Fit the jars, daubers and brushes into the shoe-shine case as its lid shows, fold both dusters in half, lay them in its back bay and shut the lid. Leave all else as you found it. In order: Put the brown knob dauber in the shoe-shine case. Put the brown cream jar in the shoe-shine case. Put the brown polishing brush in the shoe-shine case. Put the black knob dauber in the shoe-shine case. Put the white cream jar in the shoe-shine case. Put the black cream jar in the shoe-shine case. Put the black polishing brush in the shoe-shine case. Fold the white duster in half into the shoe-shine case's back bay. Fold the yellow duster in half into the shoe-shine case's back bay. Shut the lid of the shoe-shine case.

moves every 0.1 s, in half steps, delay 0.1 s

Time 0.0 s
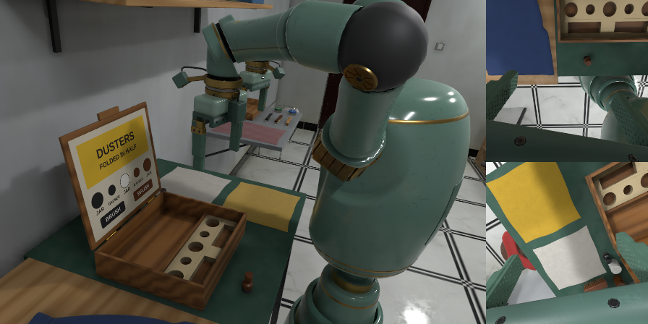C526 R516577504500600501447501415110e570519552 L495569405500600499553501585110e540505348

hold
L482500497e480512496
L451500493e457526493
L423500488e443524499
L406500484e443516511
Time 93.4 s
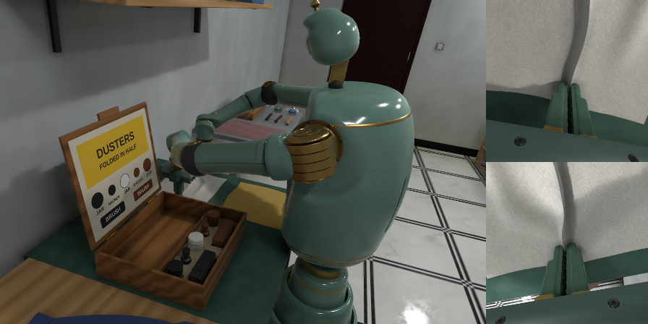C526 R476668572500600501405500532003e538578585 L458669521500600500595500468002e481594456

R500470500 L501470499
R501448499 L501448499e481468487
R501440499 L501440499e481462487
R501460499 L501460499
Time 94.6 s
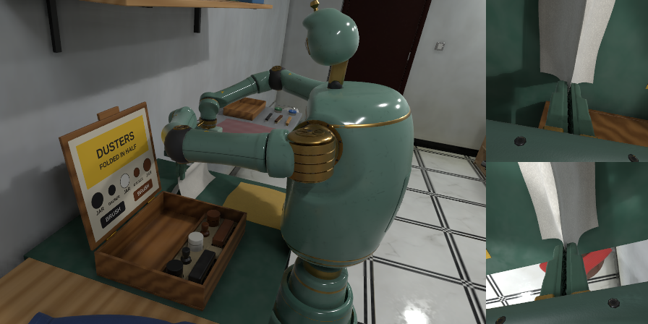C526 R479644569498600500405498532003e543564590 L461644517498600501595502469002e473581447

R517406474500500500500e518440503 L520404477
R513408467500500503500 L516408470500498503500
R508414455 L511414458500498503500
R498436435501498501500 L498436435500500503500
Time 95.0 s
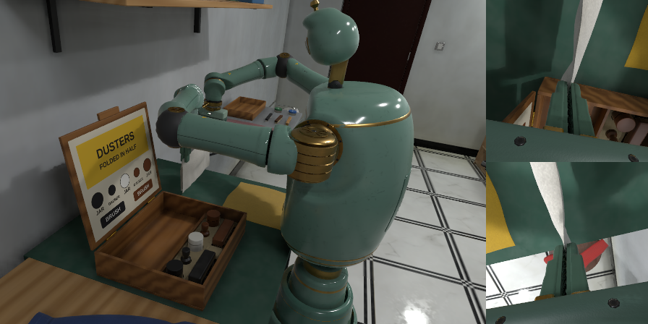C526 R482624563496600501405496531003e548551591 L464624512496600501595504469002e469568441

R485458417503498503500 L485458417501500504500
R475476405502500506500 L475478405501500504500
R472490405 L472492405501500504500
R472498405500500506500 L469498405500500506500
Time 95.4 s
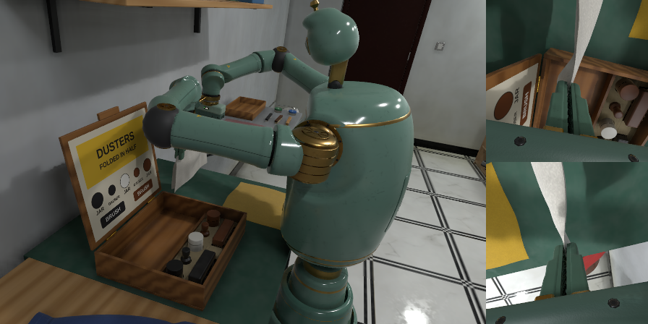C526 R478616545493600503405493531003e542545585 L461617494493600503595508469002e466562424

R473500406501500507500 L469500405500500506500
R472498405501500507500 L469498405500500506500
R472498405501500507500 L471498403502498506500
R472498405501500507500 L471500403502498506500
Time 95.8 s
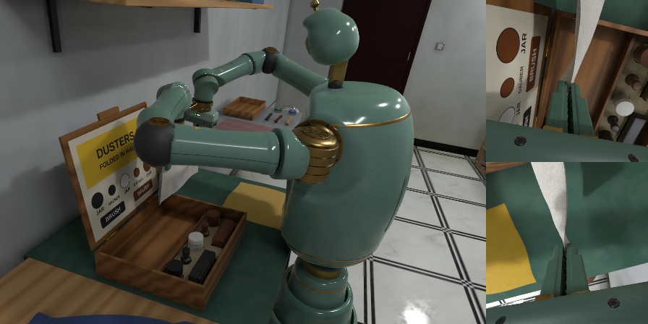C526 R472616525489599504405489531003e531545573 L454616474489599504594512469002e467563403

R472500405501500507500 L469500405500500506500
R470500406502500506500 L470500406500500506500
R470498406501500507500 L470498406501500507500
R471498403501500507500 L470498406502500506500
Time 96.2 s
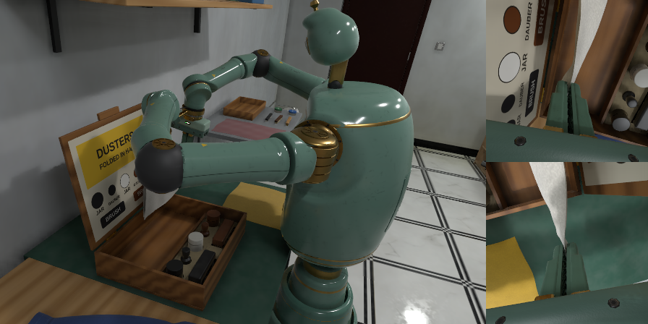C526 R465616504485599505406484530003e522546557 L448617454485599505594516470002e474565384

R472498408501498507500 L470500409501500504500
R474500416501498507500 L474500416500500506500
R479500431 L479500431500500506500
R488498460 L488498460
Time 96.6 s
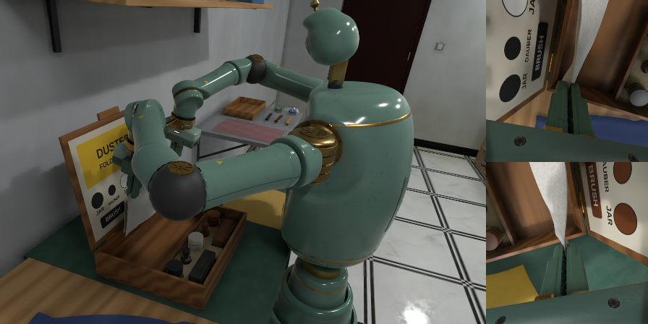C526 R459616485481598506407480530003e516548538 L442617434481598506593520470002e483567368

R497498487500500503500 L497498487
hold
hold
hold
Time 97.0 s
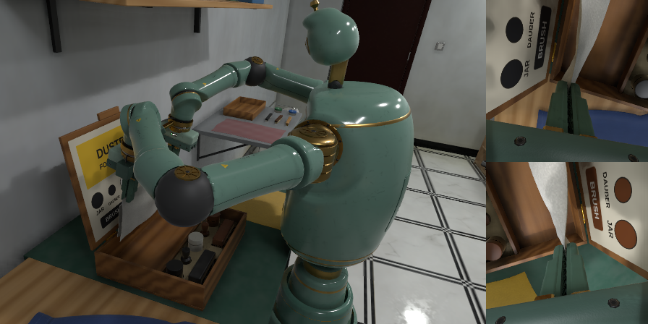C526 R458616482480598506407479530003e516549533 L441616431480598506593521470002e486568365

hold
R488522505502500506500 L490522504502500506500
R478546509504500510500 L478546509505500512500
R474558510505500512500 L472556511505500512500
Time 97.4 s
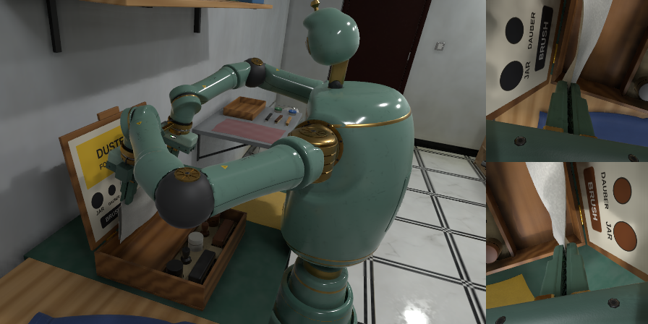C526 R457619482478597507407477529003e515550533 L440620431478597507593523470002e486568365

R474554507503500513500 L474554510505500512500
R477550507502500511500 L477550510505500512500
R483548507502500509500 L481546509504498510500
R494548502502502509500 L494548502502500509500
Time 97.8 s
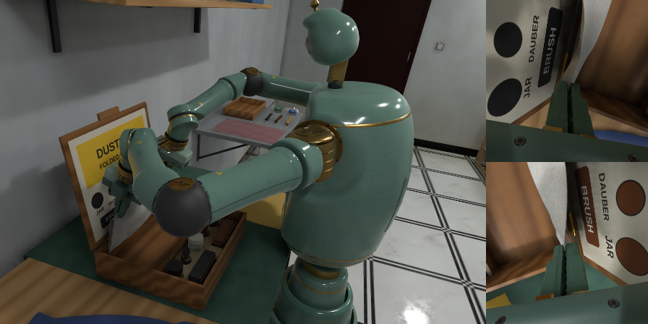C526 R451631484470595509409469529003e514558532 L434631433470595510590531471002e486573366

R509546498 L509548498502500506500
R525544492 L525546492
R536544489 L535544488
R540544488 L541544485
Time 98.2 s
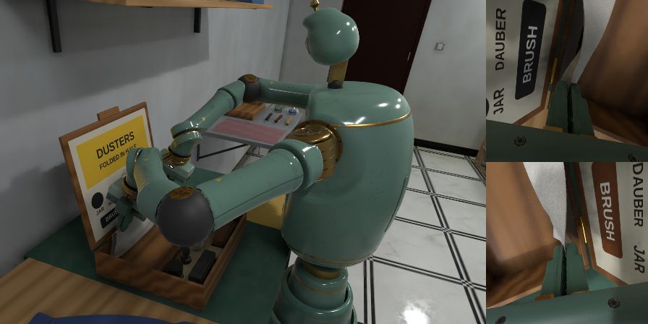C526 R454641483467594510411466529003e513563531 L437642432467594510589534471002e487577365

R542544487 L542544487
R542544487 L540544488
R540544488 L539544487
R540544488 L539544487
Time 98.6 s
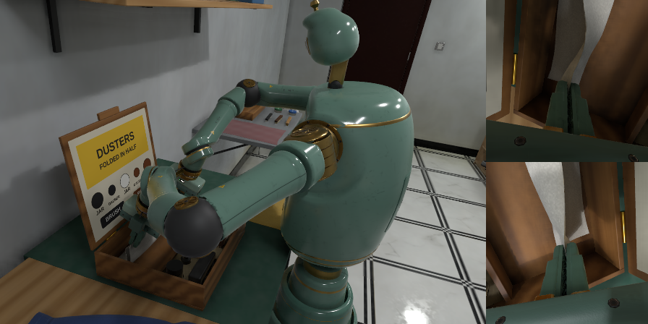C526 R463652480467594510411466529003e513568532 L446653429467594510589534471002e491579361

R539542487 L540542488
R539542487e500532497 L538542488
R536538489e501540501 L535540488e506502495
R527532492500500497500e503534500 L527534492500500497500
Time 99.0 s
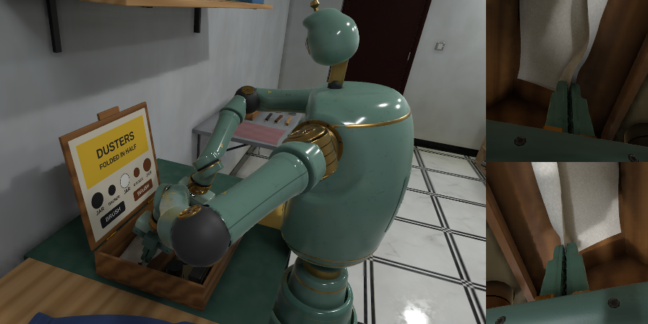C526 R471660478467594510411466529003e513572531 L454661427467594510589534471002e493581359

R520526493 L520524496
R511516498 L513514497500500497500
L504504499
hold
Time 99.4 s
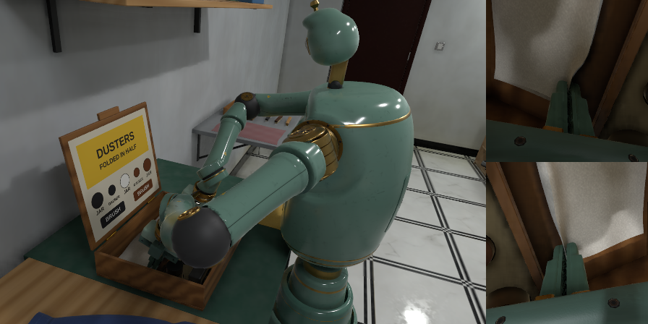C526 R474665477468594510410467529002e514578531 L457665426469594510590533471002e494582359

hold
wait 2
R501498499500500500514 L501498499499500501514
R501496499500500500509 L503498500499500501509
R504496499 L504498499
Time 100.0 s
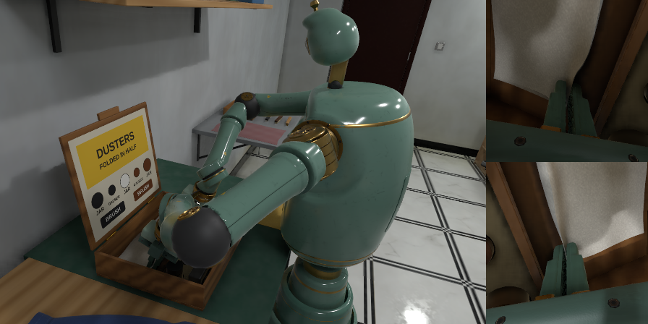C526 R474665477469594510410467529008e514578531 L457665426469594510590533471016e494582359

R504494499 L504494499
R509486498 L510484496
R514474495 L514476495
R517462495 L516464494
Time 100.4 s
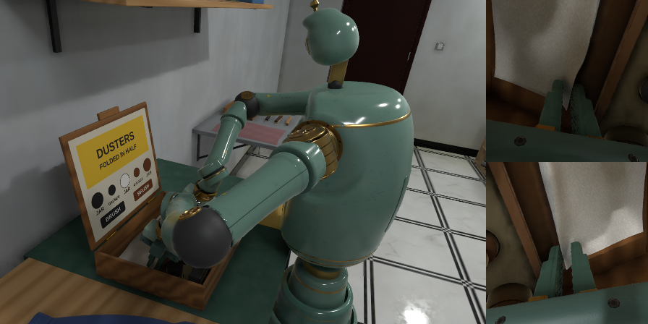C526 R475663476469594510410467529011e514576531 L458664426469594510590533471011e494581358

R517452495500500497500 L516452494500500497500
R516438494498500494500 L517438495498500494500
R517428495496500490500 L519428494496500490500
R517428495498500489500 L519428494495500488500
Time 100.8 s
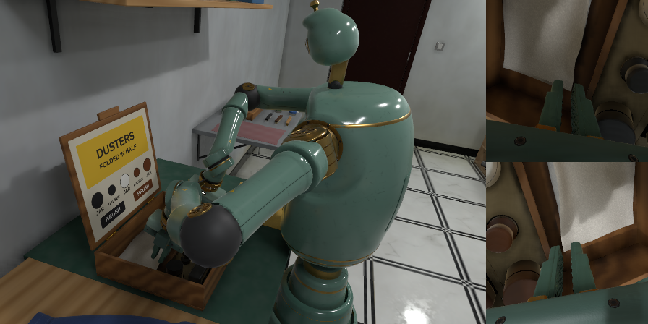C526 R479651475471595509409470529011e513566534 L462652424471595509591530471011e499575354

R514438495496500490500 L516438494496500490500
R509462498498500494500 L509462495498500494500
R504486499
hold
